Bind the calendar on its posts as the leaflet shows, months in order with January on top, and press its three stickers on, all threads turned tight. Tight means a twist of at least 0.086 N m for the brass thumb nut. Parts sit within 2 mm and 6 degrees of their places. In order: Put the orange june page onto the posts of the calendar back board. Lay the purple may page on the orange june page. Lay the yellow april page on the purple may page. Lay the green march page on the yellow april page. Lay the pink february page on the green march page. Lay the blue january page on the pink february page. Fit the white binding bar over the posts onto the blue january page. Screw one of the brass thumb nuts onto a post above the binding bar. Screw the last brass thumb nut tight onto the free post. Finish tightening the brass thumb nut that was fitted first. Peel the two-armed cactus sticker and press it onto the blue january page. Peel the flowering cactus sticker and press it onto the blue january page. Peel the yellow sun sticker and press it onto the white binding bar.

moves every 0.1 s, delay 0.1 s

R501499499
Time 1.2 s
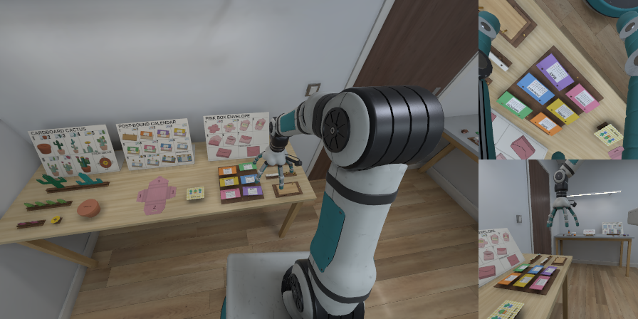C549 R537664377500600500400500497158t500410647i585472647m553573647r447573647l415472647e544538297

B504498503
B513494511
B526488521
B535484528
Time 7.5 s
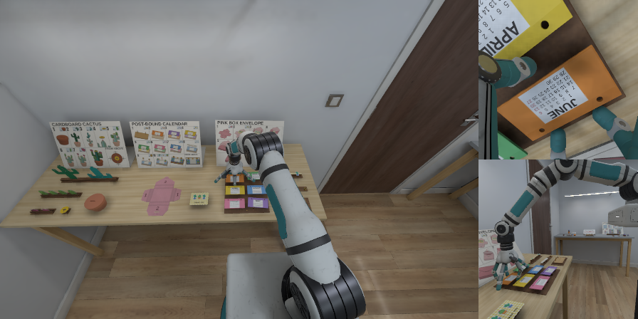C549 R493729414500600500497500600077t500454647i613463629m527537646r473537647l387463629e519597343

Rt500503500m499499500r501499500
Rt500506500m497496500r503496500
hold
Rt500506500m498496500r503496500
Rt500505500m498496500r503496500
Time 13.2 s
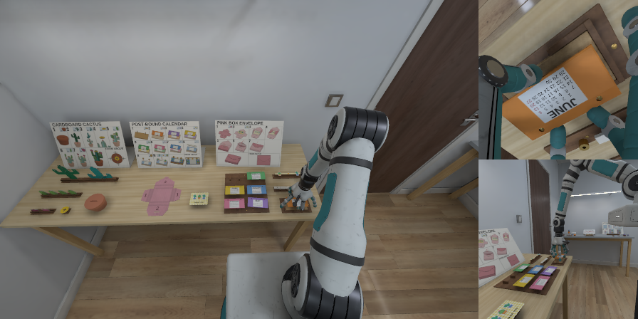C549 R579724372500600500498500600061t500462647i590471645m523532646r477531647l410471645e567568332

R500501500
R499501500
R499501499
hold
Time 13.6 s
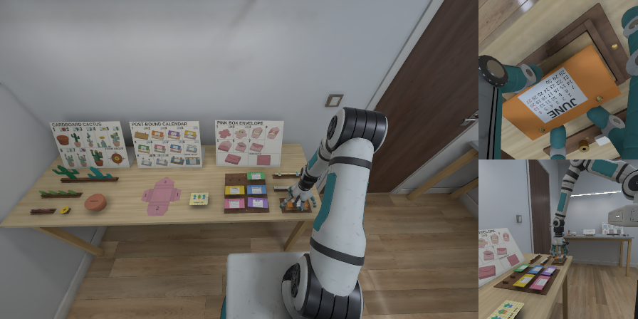C549 R579725372500600500498500600061t500462647i590471645m523532646r477531647l410471645e567569332

R501501498
hold
R501501499
R500502500
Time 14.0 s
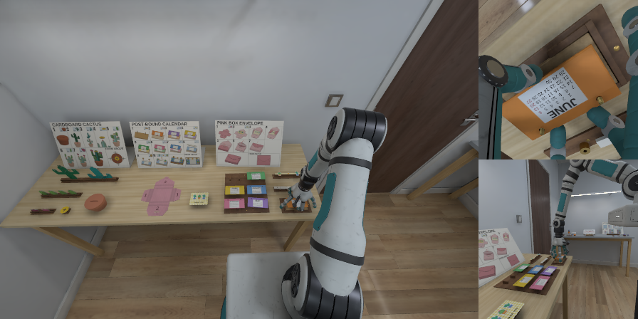C549 R579725372500600500498500600061t500462647i590471645m523532646r477531647l410471645e567569332

R500503500
R500503499
R500504499
R500504499
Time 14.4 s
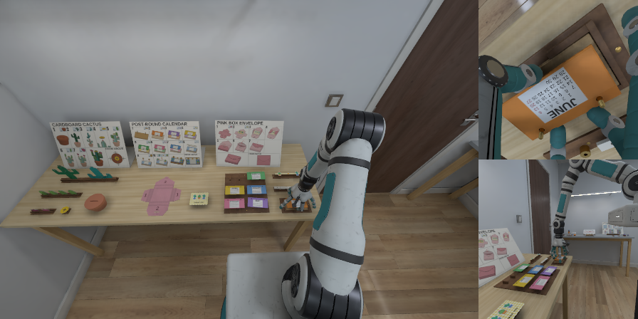C549 R579727372500600500498500600061t500462647i590471645m523532646r477531647l410471645e567570333

R500503499
R500502499
hold
hold
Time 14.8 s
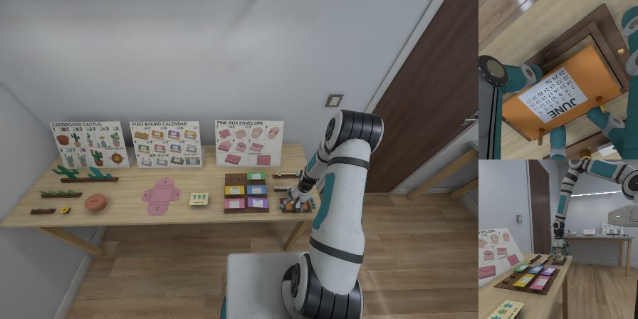C549 R579729372500600501498500600061t500462647i590471645m523532646r477531647l410471645e568572334

hold
Rt500504499m499497499r501497499
Rt500499500m500499500r500499500
Rm500501500r500501500
Rm501501500r499501500
Rt500500499m501501500r499501500
Rt500499500m501501500r499501500
Rt500495500i502500499m504504500r496504500l498500499
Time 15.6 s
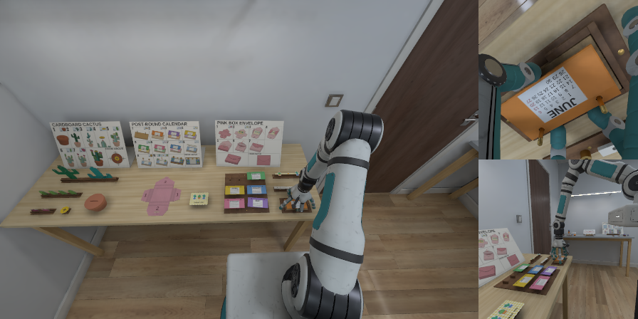C549 R579729372500600501498499600065t500460646i590471645m524533646r476533647l410471645e568572334

Rt500493500i512496493m504505500r495506500l488496493
Ri516495490r497505500l484495490
Rt500497500i516495489m501502500r499502500l484495489
Ri512496491l488496491
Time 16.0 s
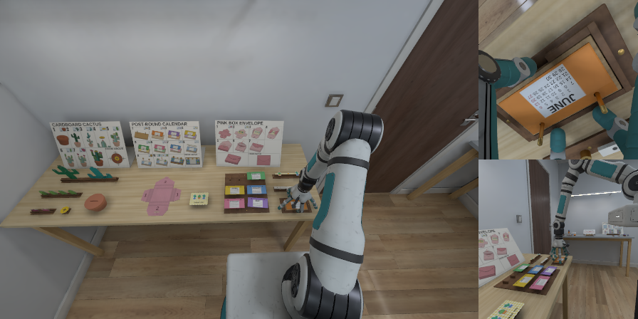C549 R579729372500600500498500600077t500453647i601467639m528537647r472538647l399467639e568572334

Ri509497493l491497493
R500494499i506498495l494498495
R500484499
R492476500500501500500
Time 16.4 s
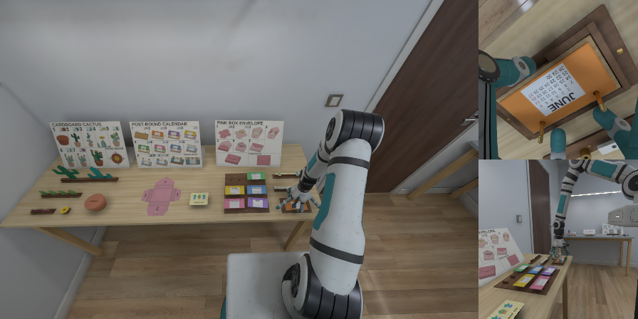C549 R579727371500600500498500600078t500453647i612464630m528538647r472538647l388464630e567571333

R479473500i502499498l498499498
R464479500500502500500
R454489501500503500500
R450497501500503500500i501500499l499500499
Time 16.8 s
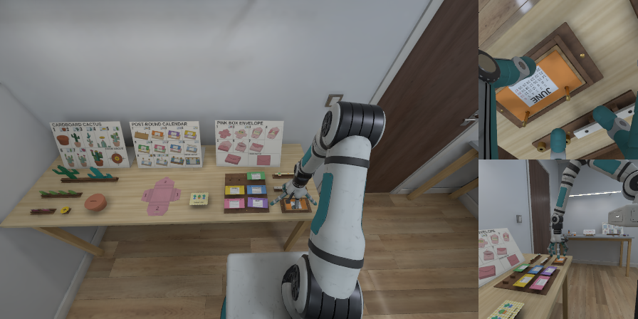C549 R568718372501600501500499600078t500453647i612464630m527538647r472538647l388464630e561563330

R449499501500502501500
R448499500500502501500
R448499500500503501500i501499498l499499499
R451500501500503501500l498499498
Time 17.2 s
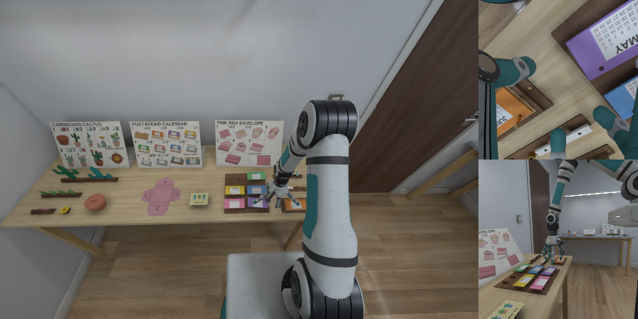C549 R546718372501600500504500600078t500453647i611464631m527538647r472538647l389464631e547562330

R456501501500502501500i503499497
R466504500i502499498l499500499
R478509499
R489509500i503499497
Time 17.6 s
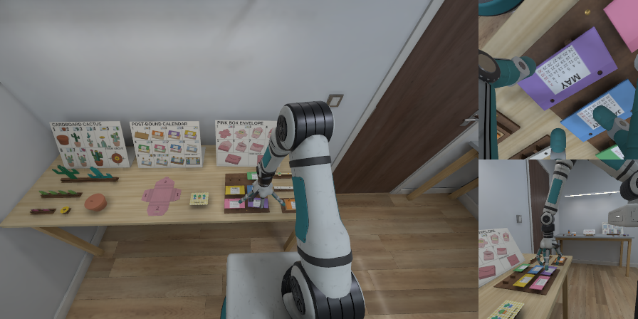C549 R529719373501600500507500600078t500453647i610464631m527538647r473538647l387463629e536563330

hold
R500500499
hold
hold
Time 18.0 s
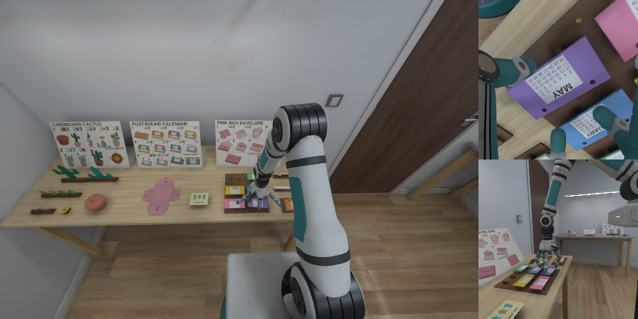C549 R526721373500600500507500600078t500453647i611464631m527538647r473538647l387464629e534565332

R501507499
R500515499500501500500
R500518499
R500515499
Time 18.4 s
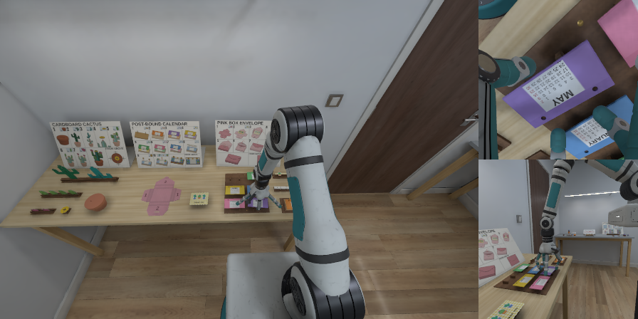C549 R526725373500600500507500600078t500453647i611464631m527538647r473538647l387464629e534568333

R501509499
hold
hold
hold
hold
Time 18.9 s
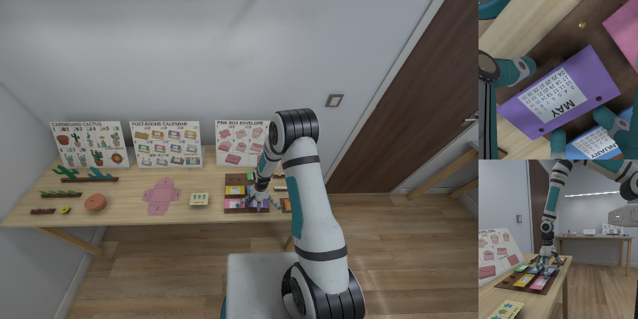C549 R526729373500600500507500600077t500453647i611464631m527538647r473538647l387464629e533571336

Rt500502500i502500498m499499500r501498500
Rt500505500m497496500r503496500
Rt500505500r503496500
Rt500505500m497496500r503496500
Rt500505500m497496500r503496500
Rt500505500m497496500r503496500
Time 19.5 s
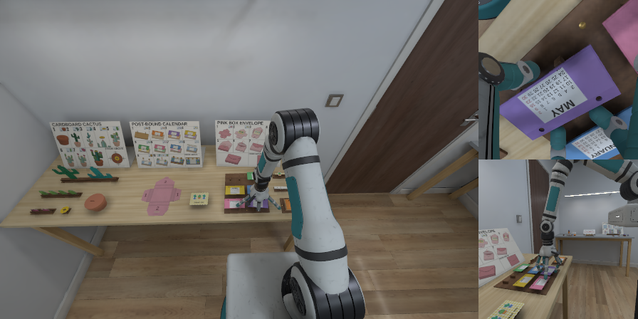C549 R526729373500600500507500600067t500459647i610465632m525534646r476533647l387464629e533571336

Rt500501500m499499500r501499500
Rt500504499i501499498m498497499r502497499l502501502
Rt500508497i498500502m497495498r504494498l506502505
Ri495501504
R501497499t500509497i494502505m496494498r504494498l506502505
R501490499t500508498i494502505r503493498l506502505
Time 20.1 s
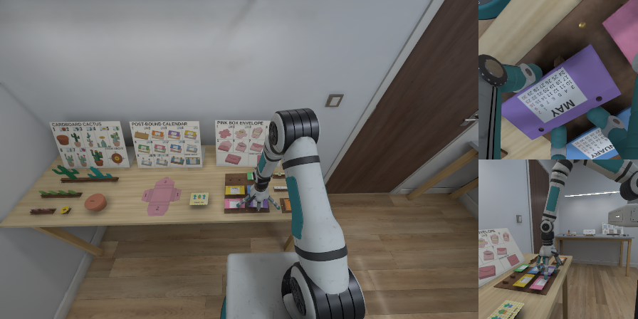C549 R526729373500600500507500600061t500462646i607465634m523532646r478532647l391465633e533571336

R504481499500499500500i494502504l506502505
R515475499i496501503l506502504
R529475499500499501500m498494499l506502504
R543484498500498501500i497501502l507502504
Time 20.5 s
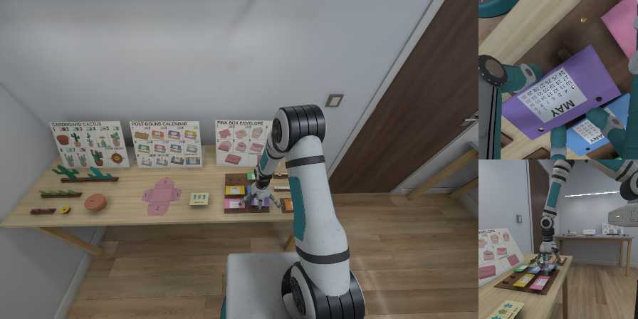C549 R529722373500600500506500600061t500462646i600467640m522532646r478531647l398467638e536566332

R552494498500497500500i499501501l507502504
R555499497500497499500l507502504
R555499498500497499500i500500499l506502503
R555499498500497499500
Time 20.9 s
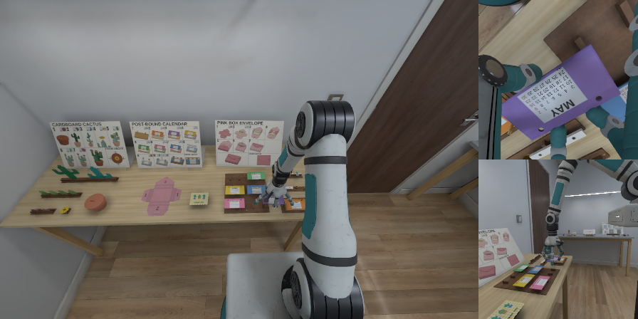C549 R549718372500600500503500600061t500461647i599468641m522531646r478531647l406470643e548563330

R554500498500498499500l504501502
R549501497500498499500i495501503m498494498
R542504498i493502504
R527508499500499500500
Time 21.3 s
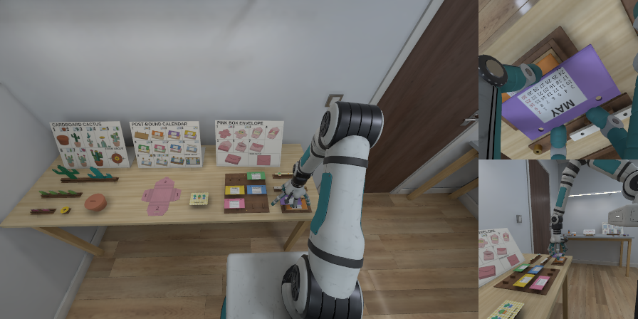C549 R571719372500600500499500600061t500461647i597468641m522531646r478531647l410471645e562564329

R514510499
R505507499
Ri498501501r502493498
hold
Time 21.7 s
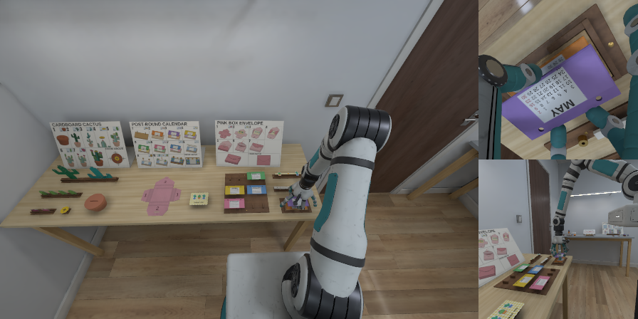C549 R579722372500600500498500600061t500461647i591470644m522531646r478531646l411471645e567567331

hold
R500500499500500499500
hold
R500501499
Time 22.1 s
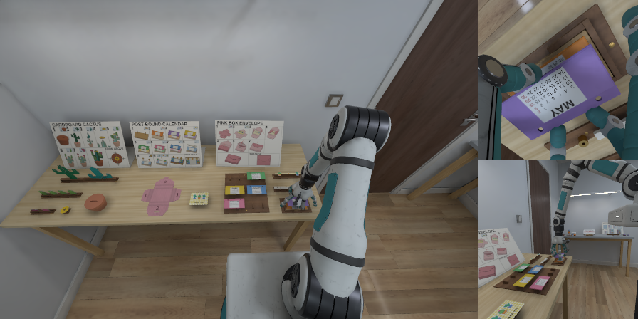C549 R579722372500600500498500600061t500461647i590471645m522531646r478531646l411471645e567567331

R500502499
R500502499
R500502500
hold
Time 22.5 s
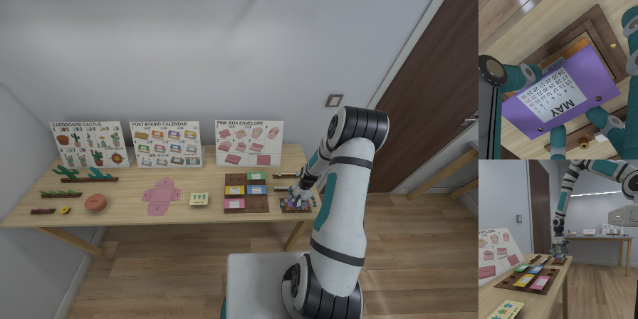C549 R579723372501600500498500600061t500461647i590471645m522531646r478531646l411471645e567568331

R500500499
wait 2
Rm499494498r502494498
R501500499
R501501499
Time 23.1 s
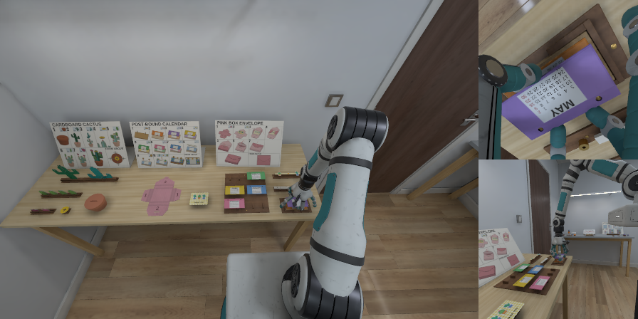C549 R579724372501600500498500600061t500461647i590471645m522531646r478531646l411471645e567568332

R500501500
R499501500
hold
R500501499
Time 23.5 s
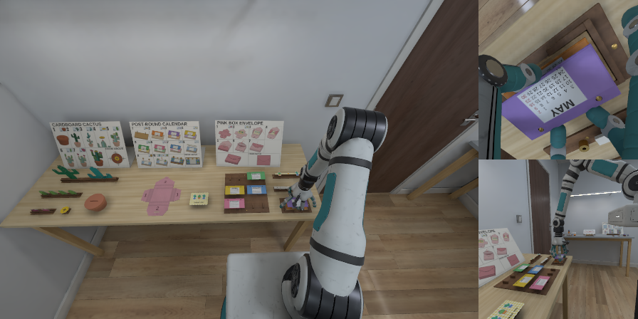C549 R579725372501600500498500600061t500461647i590471645m523531646r478531646l411471645e567569332

R500501498
R501501498
R501501499
R501501499t500509497m499494499r501493499
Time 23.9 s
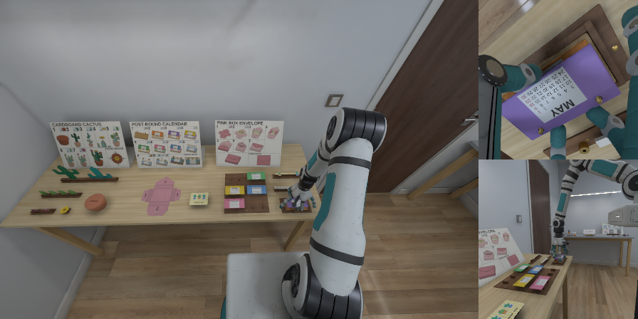C549 R579725372501600500498500600061t500461647i590471645m523531646r478531646l411471645e567569332

R500502499
R500503499
R500504499
R500504500
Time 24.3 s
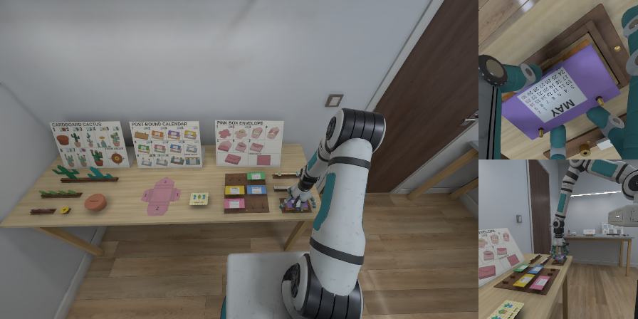C549 R579726372501600500498500600061t500461647i590471645m523531646r477531647l411471645e567570333

R500504500
R500503499
hold
R500500499
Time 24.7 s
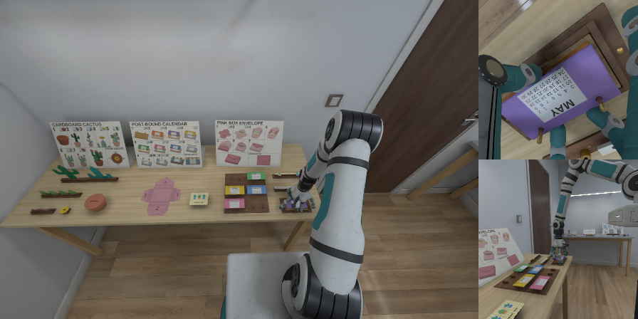C549 R579728372501600500498500600061t500461647i590471645m523531646r477531647l411471645e567572334

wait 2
Rt500506498m499495499r501495498
Rt500502500m500498500r500498500
Rt500499500m500501500r500501500
Rm501501500
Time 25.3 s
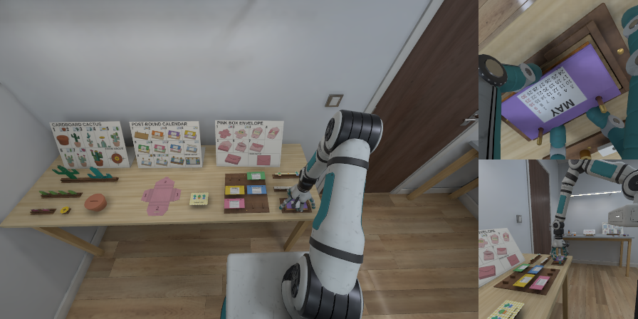C549 R579729372501600500498500600061t500461647i590471645m523531646r477531647l411471645e567572334

Rm501501500r499501500
Rt500499500m501501500r499501500
Rt500497500m502502500r497503500
Rt500493500i508498496m504505500r494507500l492497496
Rt500495500i513496492r495506500l487496492
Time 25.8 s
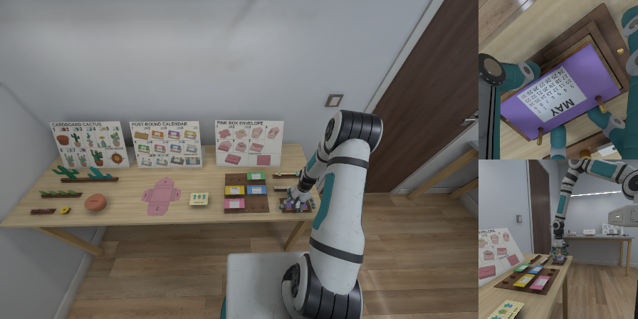C549 R579729372501600500498500600066t500458647i590471645m524533646r476533647l411471645e567572334

Ri518494488r498504500l482494488
Ri515495489r500501500l485495489
Ri511496491m500501500l488496491
R500497499i506498495
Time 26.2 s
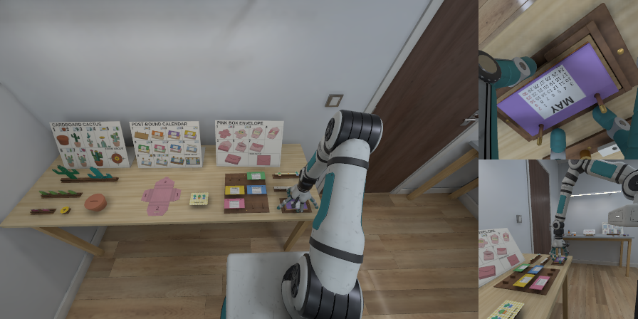C549 R579729372501600500498500600077t500453647i606466635m528537647r472538647l395466635e567572334

R500489499i504499497l496499497
R497479500
R485474503l499500499
R472475506
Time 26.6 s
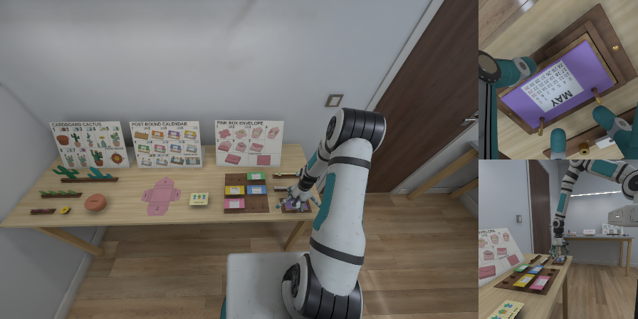C549 R578724372501600500498500600077t500453647i613463629m527538647r472538647l388464630e566568332

R460484509
R453494512l498499498
R449499513500500501500
R449499512
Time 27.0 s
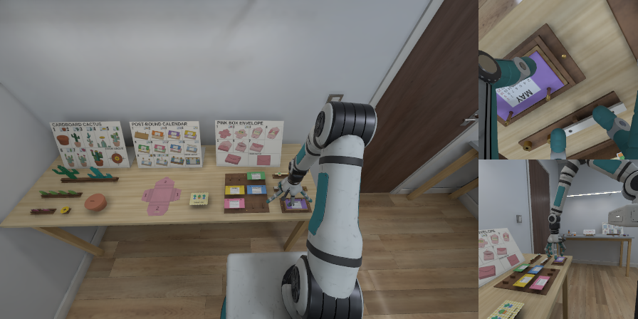C549 R563717376501600500498500600077t500453647i612464630m527538647r472538647l389464631e556564331

R450499511l499500499
R450499512
R450499513
R450500512500499501500
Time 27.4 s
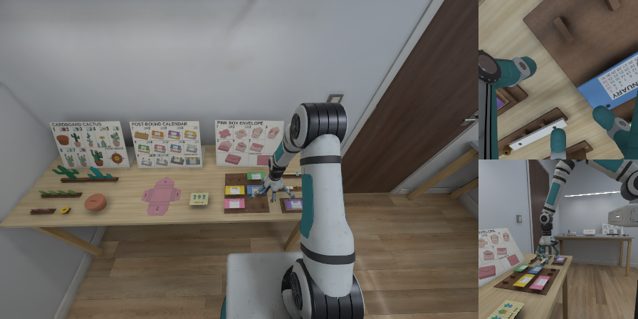C549 R541717381501600500498500600077t500453647i612464630m527538647r472538647l388464630e543565333

R450500512l498499498
R450499512
R450499512
R451499512l499500499
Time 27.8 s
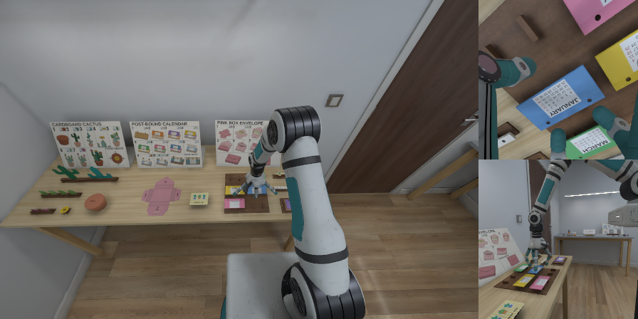C549 R519718387501600500497500600077t500453647i612464630m527538647r472538647l388464630e531569334

R454500511
R460502510
R472506506
R484509503
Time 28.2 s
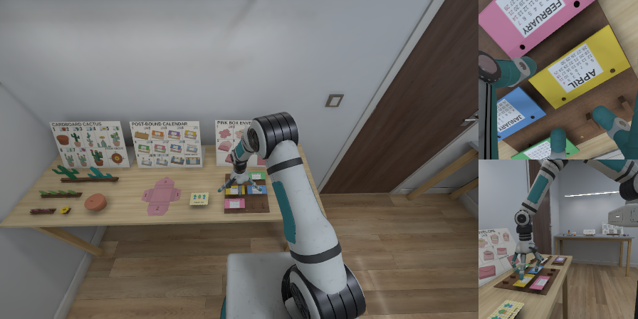C549 R499718392501600500497500600077t500453647i612464630m527538647r472538647l388464630e520574334

R494506501l498499498
hold
hold
Rl499500499
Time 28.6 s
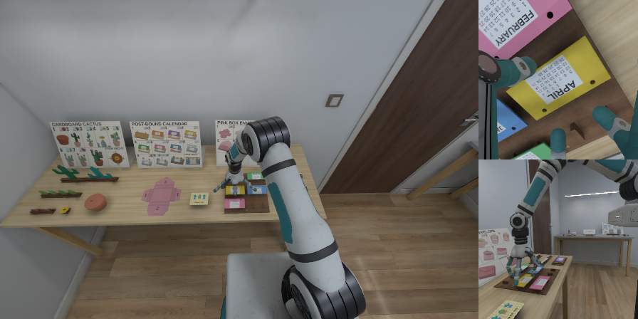C549 R494721393500600500497500600077t500453647i612464630m527538647r472538647l388464630e518578335

hold
hold
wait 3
R501507499
R500515499
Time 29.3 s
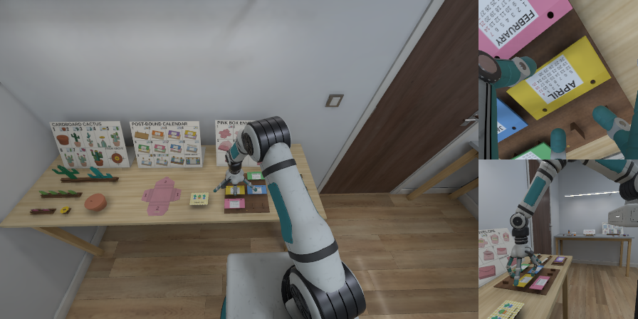C549 R494721393500600500497500600077t500453647i612464630m527538647r472538647l387464629e518577335

R500518499
R500515499
R501508499
hold
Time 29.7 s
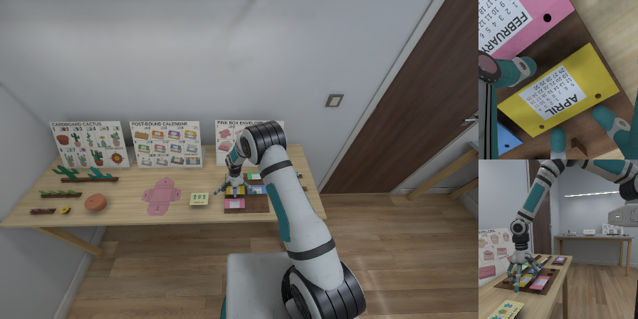C549 R494729393500600500497500600077t500453647i612464630m527538647r472538647l387464629e517583337

R501499499
hold
Rt500503500m499499500r501498500
Rt500506500m497496500r503496500
Rr503496500
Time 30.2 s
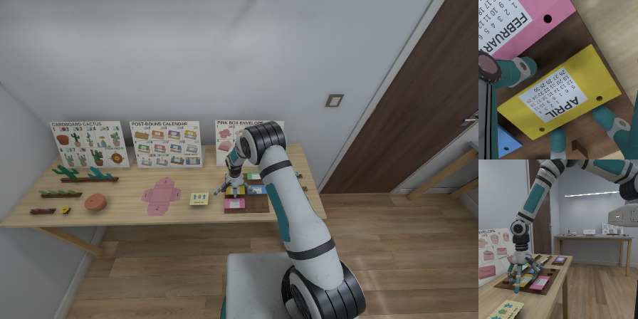C549 R494729393500600500497500600076t500455647i612464630m527537647r473537647l387464629e517583338

Rt500506500m497496500r503495500
Rt500505500m497496500r503495500
Rm497496500r503496500
Rt500502499m499499500r501498499l501500501
Rt500506498i499500501m498497499r503497499l503501502
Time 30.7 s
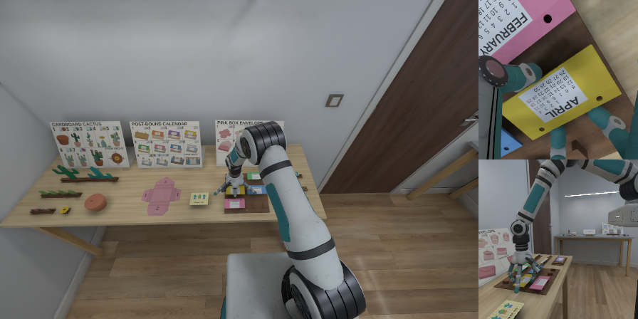C549 R494729393500600500497500600064t500461647i612464630m523533647r476532647l387464629e517583338

R501497499t500509497i495501504m497495498r504495498l506502505
R501489499i492502506l506502505
R503481499t500509497i493502506m496494498r504493498l506502505
R515476496i494502505m497494498l506502505
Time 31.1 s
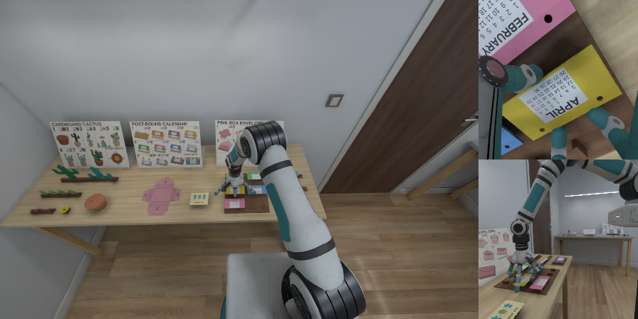C549 R494727393500600500497500600062t500462647i607465634m523532646r478532647l392465633e517582337

R528476492i494502504r503493498l506502505
R541483489l506502504
R550492487i497501502l507502504
R554498486i495502503r502493498l507502504
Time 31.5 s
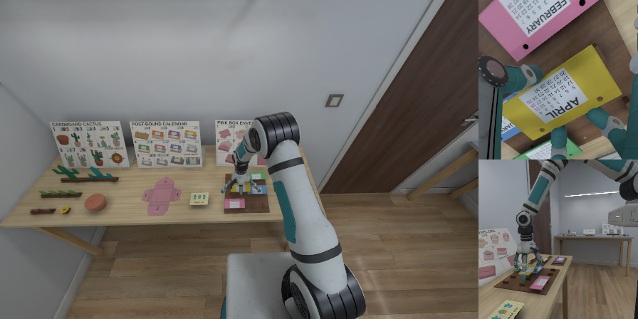C549 R505718390500600500497500600061t500463646i600467640m522532646r478532647l398467638e524572334

R554499486i494502504l507502504
R554499485i495502503l507502504
R554499485
R553499485
